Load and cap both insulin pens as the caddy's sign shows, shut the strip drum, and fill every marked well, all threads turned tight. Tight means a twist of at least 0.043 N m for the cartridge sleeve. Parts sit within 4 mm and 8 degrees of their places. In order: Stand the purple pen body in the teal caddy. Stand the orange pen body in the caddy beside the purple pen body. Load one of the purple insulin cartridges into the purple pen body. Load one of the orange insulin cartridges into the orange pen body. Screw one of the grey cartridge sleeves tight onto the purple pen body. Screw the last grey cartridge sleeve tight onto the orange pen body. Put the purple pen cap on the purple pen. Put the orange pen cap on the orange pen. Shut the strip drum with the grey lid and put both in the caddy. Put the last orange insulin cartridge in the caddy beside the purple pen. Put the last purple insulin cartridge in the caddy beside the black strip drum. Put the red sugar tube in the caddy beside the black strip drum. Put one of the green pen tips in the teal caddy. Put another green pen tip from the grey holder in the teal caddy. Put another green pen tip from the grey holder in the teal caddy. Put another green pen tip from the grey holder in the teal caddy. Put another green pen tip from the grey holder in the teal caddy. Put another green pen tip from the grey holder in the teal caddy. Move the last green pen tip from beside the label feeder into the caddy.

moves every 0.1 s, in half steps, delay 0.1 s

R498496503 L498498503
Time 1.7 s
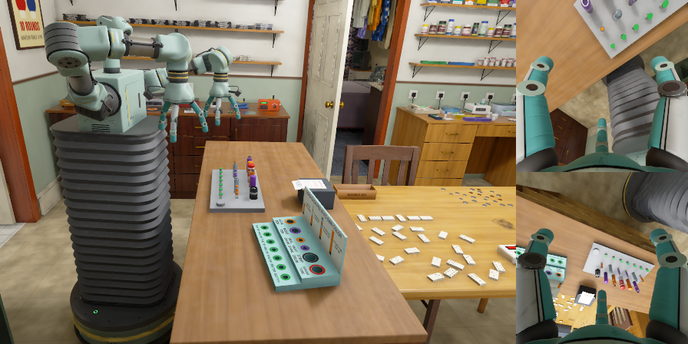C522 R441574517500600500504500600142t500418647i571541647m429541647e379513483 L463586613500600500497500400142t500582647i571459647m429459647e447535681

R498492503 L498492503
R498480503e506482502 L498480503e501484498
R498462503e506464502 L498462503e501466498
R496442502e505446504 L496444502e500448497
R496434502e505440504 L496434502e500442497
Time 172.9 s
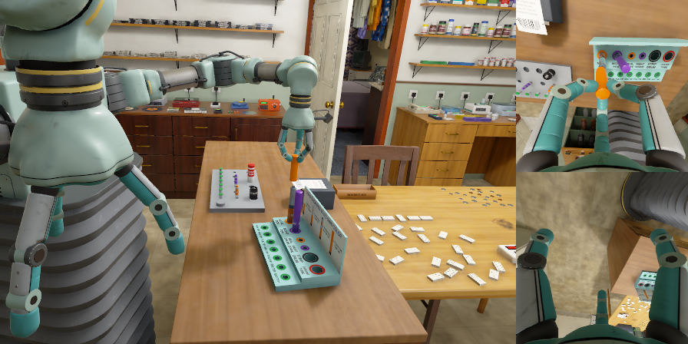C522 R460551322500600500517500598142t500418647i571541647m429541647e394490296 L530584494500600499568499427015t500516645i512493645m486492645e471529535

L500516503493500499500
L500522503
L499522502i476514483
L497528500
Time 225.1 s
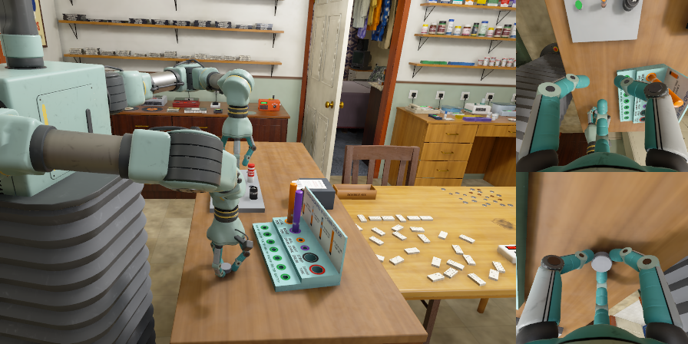C522 R484643440500600500401500485029t500477646i520510646m481510646e473547380 L486596508500600500584500554043t500529647i525485646m474486647e440538561

Rt500496500i504502500m496502500
Rt500495500i505504500m495504500
hold
Rt500497501i503503501
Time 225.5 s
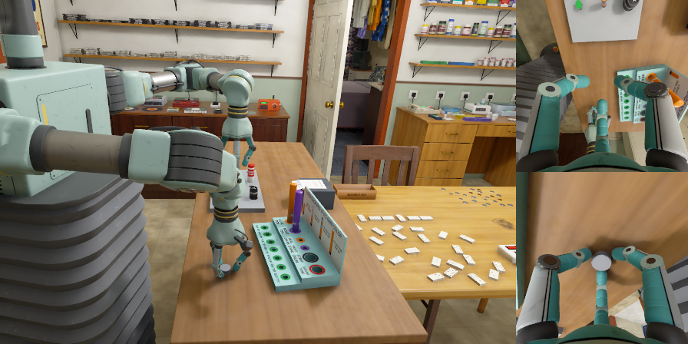C522 R484643440500600500401500484039t500472646i524514646m476514646e473547380 L486596508500600500584501554043t500529647i525485646m474486647e440538561

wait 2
Rt500498500
R498496499t500498500
R498484499
R497464498t500501500
R497438498t500501500
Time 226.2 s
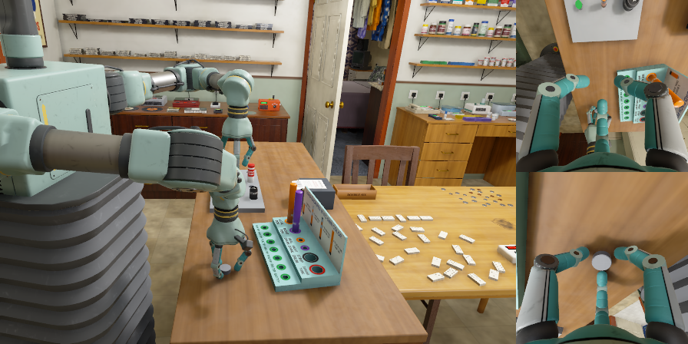C522 R484642440500600500401500484043t500470647i526515647m475515646e473546380 L486596508500600500584501554043t500529647i525485646m474486647e440538561

R494418495 L497496498
R494394488
R491380475
R491378457
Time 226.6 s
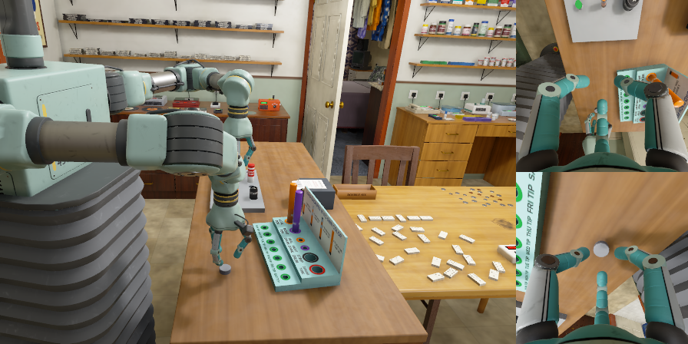C522 R483627439500600500401500485042t500471647i526515647m475515646e474534376 L486596508500600499584501554043t500529647i525485646m474486647e440538561

R487386439500500500500
R483402415
R481416398
R478430383
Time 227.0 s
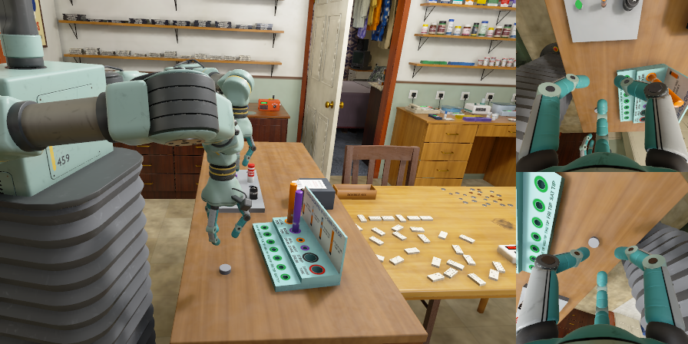C522 R482609428500600500401500485042t500471647i526515647m475515646e471519361 L486596508500600499584501554043t500529647i525485646m474486647e440538561

R476440376
R475446370e452450383
R475450368
R475450368
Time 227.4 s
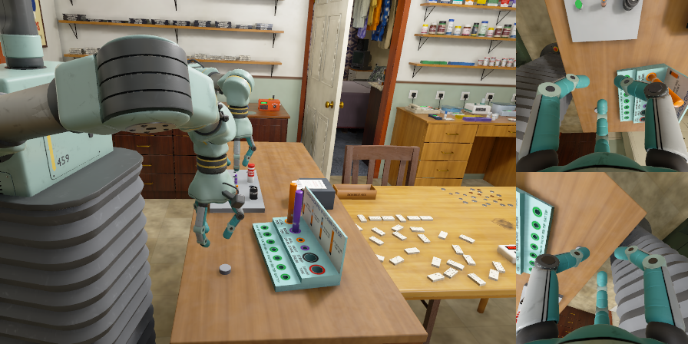C522 R478598407500600500401500485042t500471647i526515647m475515646e463510340 L486596507500600500584501554043t500529647i525485646m474486647e440539561

R475450368
R475450368
R475452368
R473452366
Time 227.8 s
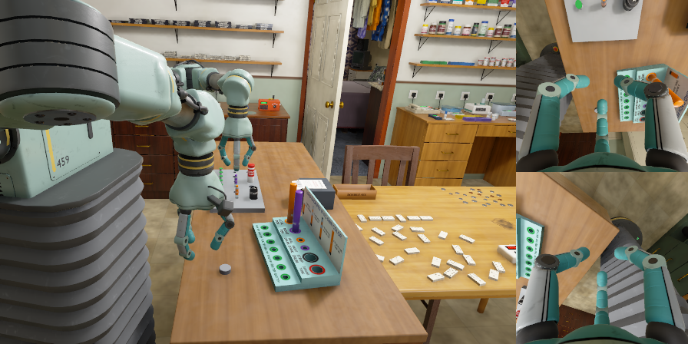C522 R475591387500600500401500485042t500471647i526515647m475515646e453506324 L486596508500600499584501554043t500529647i525485646m474486647e440539561

R475450368
R475450368e392484411
R474450369e389488422
R474452369
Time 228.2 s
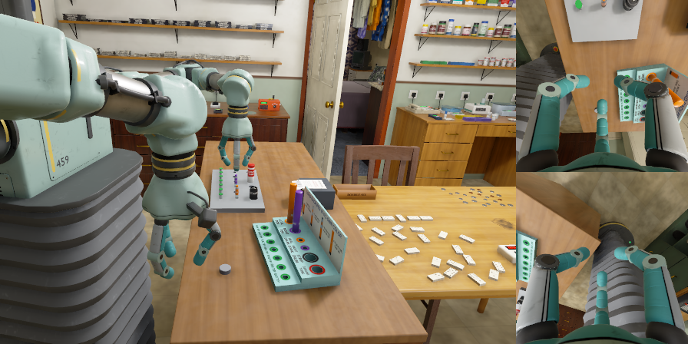C522 R470582361500600501401500485042t500471647i526515647m475515646e430502303 L486596507500600499584501554043t500529647i525485646m474486647e440539561

R475452370498500499500e394514434
R478456383e410524443
R481462398e427526457
R485470422e450524470
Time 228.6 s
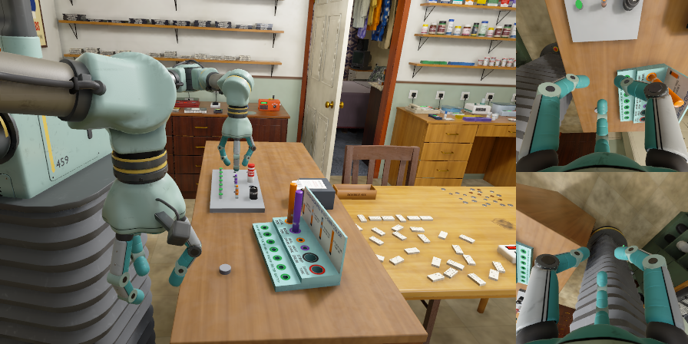C522 R466574340501600501401501485042t500471647i526515647m475515646e412506292 L486596507500600499584500554043t500529647i525485646m474486647e440539561

R489478443e468524479
R495486468e486516489
R496494486e500510497
hold
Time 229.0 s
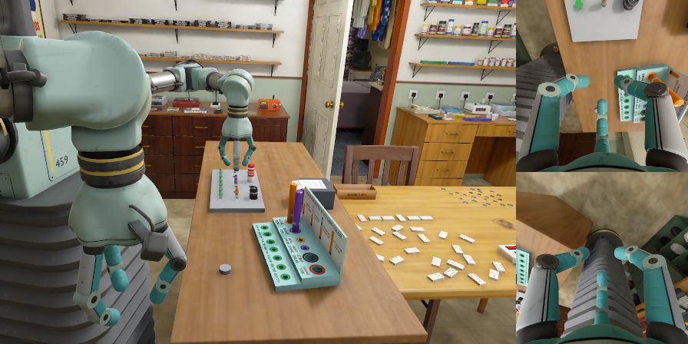C522 R464571330500600501401500485042t500471647i526515647m475515646e407509289 L486596507500600500584500554043t500529647i525485646m474486647e440539561

hold
hold
R497496500
hold
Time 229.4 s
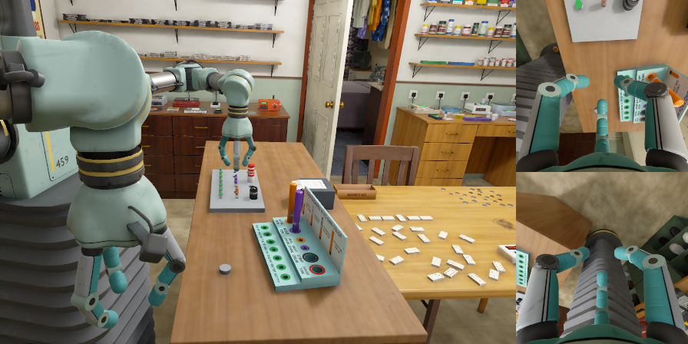C522 R464571330500600500401500485042t500471647i526515647m475515646e407509289 L486596507500600500584500554043t500529647i525485646m474486647e440539561

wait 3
L498504486
L496512469500502500500
R497498500 L495522445
L496530425500504500500
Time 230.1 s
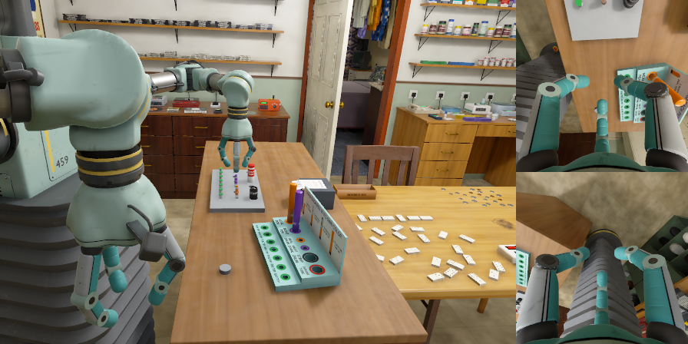C522 R464571330500600500401500485042t500471647i526515647m475515646e407509289 L486597505500600500584501554043t500529647i525485646m474486647e443539559

L494540401e584510452
L494546385500504500500e595512438
L491550376500504500500
R497498500 L491552373500506500500
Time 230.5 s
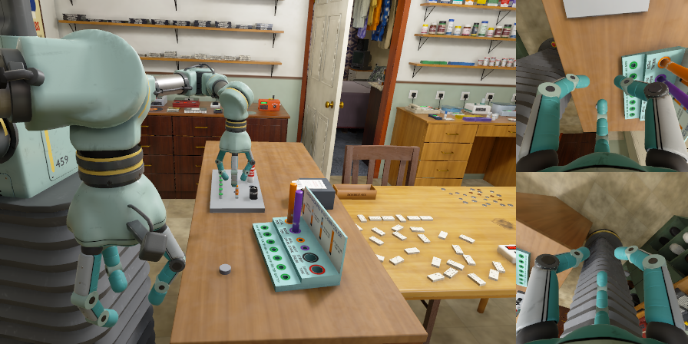C522 R464571330500600500401500485042t500471647i526515647m475515646e407509289 L485604488499600500585500552043t500529647i525485646m474486647e458541549

L492554371
L492554371498504499500
L494556373498504499500
L493558377498506499500
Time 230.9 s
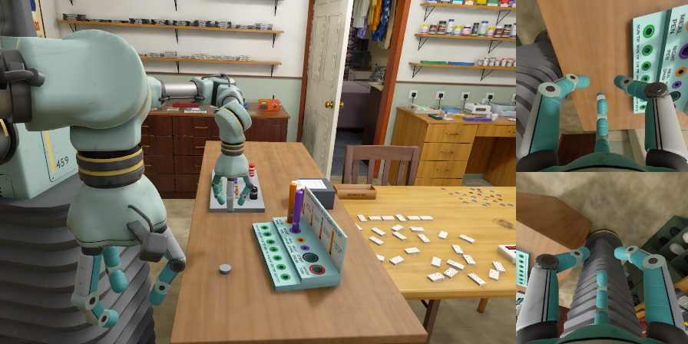C522 R464571330500600500401500485042t500471647i526515647m475515646e407509289 L484614465499600500587500550043t500529647i525485646m474486647e474549532

L494566388
L493574403
L494576424500502500500
L494572444
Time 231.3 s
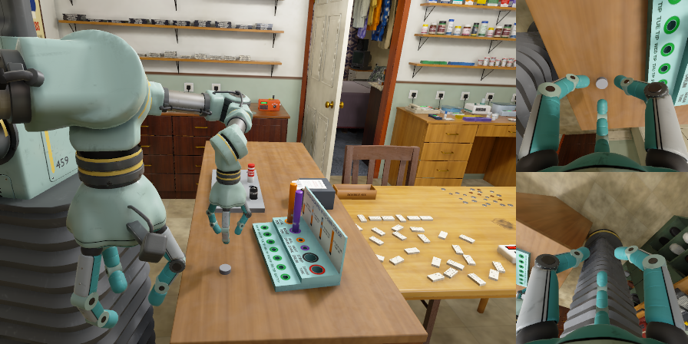C522 R464571330500600500401500485042t500471647i526515647m475515646e407509289 L484626446499600500588500548043t500529647i525485646m474486647e483559514

L496560466498502499500
L495548483
L498530496
hold
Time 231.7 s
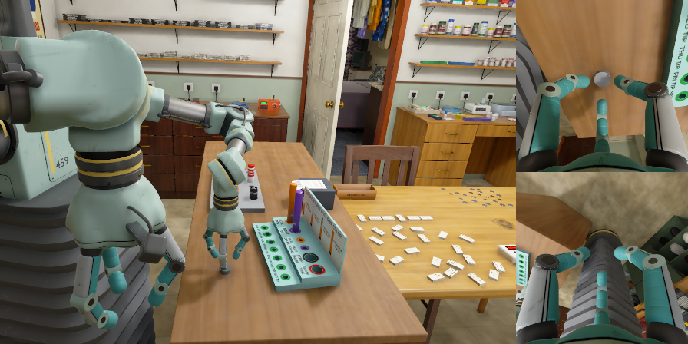C522 R464571330500600500401500485042t500471647i526515647m475515646e407509289 L483637440500600500588500547043t500529647i525485646m474486647e483566509

hold
L499498502
hold
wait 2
L499498504
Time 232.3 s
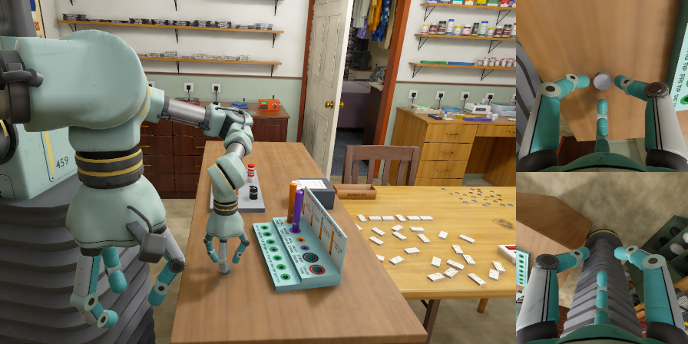C522 R464571330500600500401500485042t500471647i526515647m475515646e407509289 L483638440500600500588500547043t500529647i525485646m474486647e483566509

hold
hold
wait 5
L499504504
L498510506
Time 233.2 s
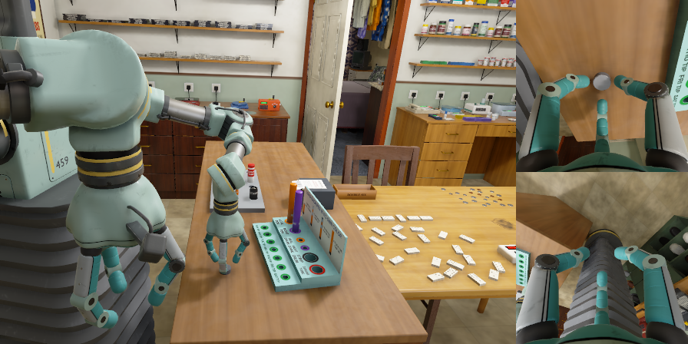C522 R464571330500600500401500485042t500471647i526515647m475515646e407509289 L483638440500600500588500547043t500529647i525485646m474486647e483566509

L498516506
L499516504t500496500i497502500m504502500
L498516503t500495500i491506500m509505500
L499514502t500495500m506503500
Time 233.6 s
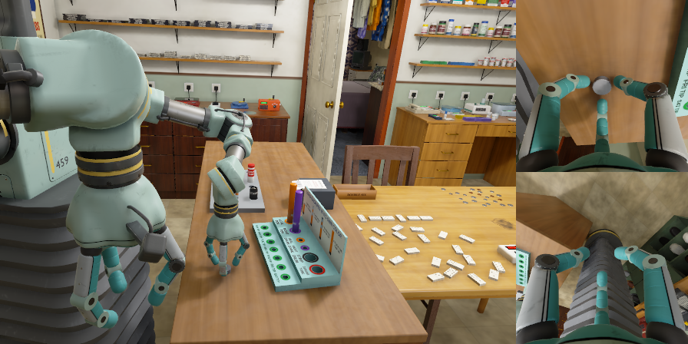C522 R464571330500600500401500485042t500471647i526515647m475515646e407509289 L484641441500600500588500547036t500526647i523487646m477487647e482568509

L499510502t500495500i496502500m505502500
L499504502t500495500i497502500m503502500
Lt500497499i497502499m504503498
Lt500494497i490506495m510506495
Lt500490495i485509492m515509492
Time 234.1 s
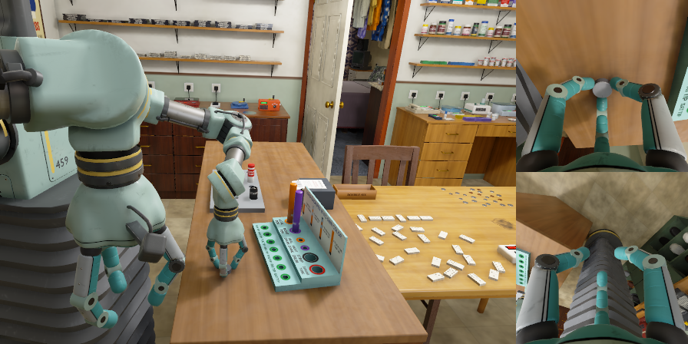C522 R464571330500600500401500485042t500471647i526515647m475515646e407509289 L483643441500600500588500547027t500523647i518489647m481489647e482569509

Lt500489495
hold
Lt500491496i488506494m513508494
L499500502t500493497i490505496m510506495
Lt500494498i492504497m508505497
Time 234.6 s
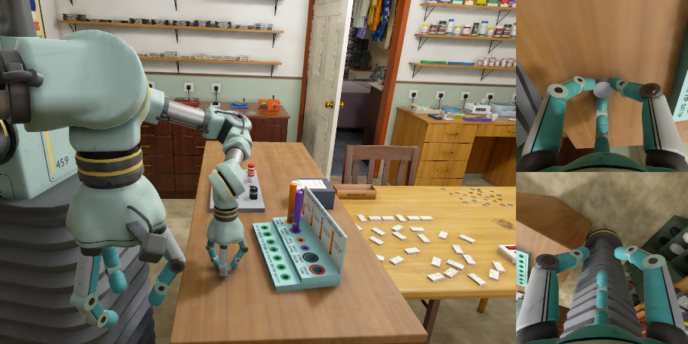C522 R464571330500600500401500485042t500471647i526515647m475515646e407509289 L483643441500600500588500547026t500522646i517490646m482489646e482569509

L499502502t500495498i494503497m507504497
Lt500496499i494503498m506504498
L499504502t500497499i495502498m505504498
Lm504503498
Li496502498
hold
Lt500498499m504503499
Li496501499m503503499
hold
Lt500496499i494502498m505504498
L498502503t500493498i490505496m509506496
Lt500491497i488506495m511508495
L498500503
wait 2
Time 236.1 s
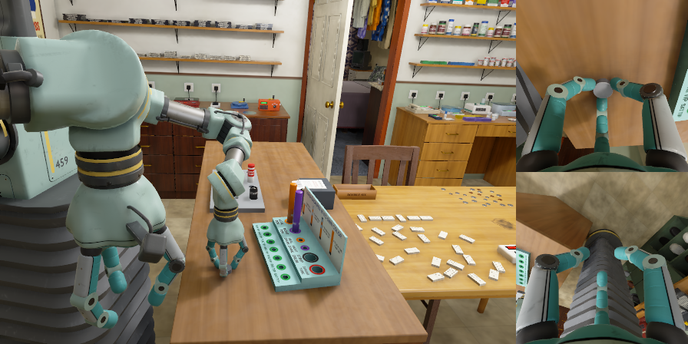C522 R464571330500600500401500485042t500471647i526515647m475515646e407509289 L484643441500600500588500547026t500522646i517490646m482490646e482569509

L498484503
L498468506
L501450518
L504440534
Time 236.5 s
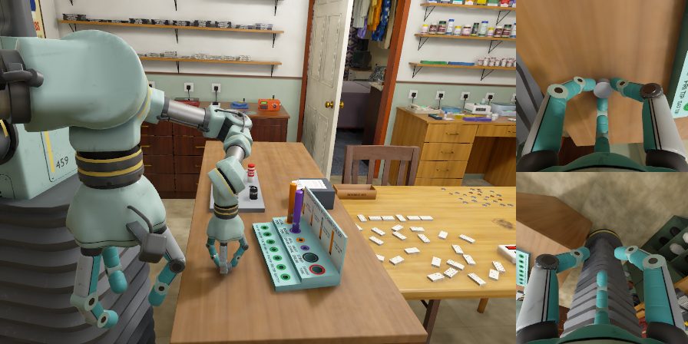C522 R464571330500600500401500485042t500471647i526515647m475515646e407509289 L484639441500600500588500547026t500522646i517490646m482490646e482566511

L506434556
L510432577
L514442601e465442589
L519456617
